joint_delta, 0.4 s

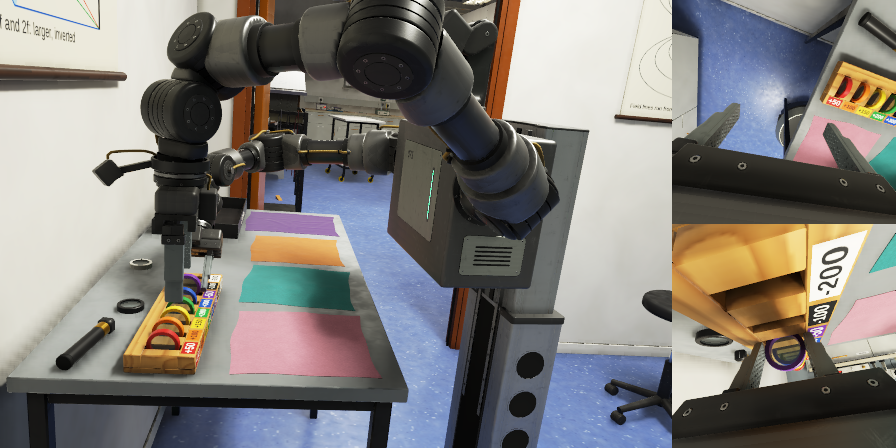R joints 83 33 -92 94 -43 12 68, 575 -58 50, 7 70 -71, -100 9 0, 51. L joints 129 32 -128 90 -75 33 141, 560 327 212, 0 0 -100, 0 -100 0, 110. Torso joints 687. Base. Camera 499 1008 464, -19 -95 -25, -98 18 9

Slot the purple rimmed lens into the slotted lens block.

R500501500502500499500522 B500500500
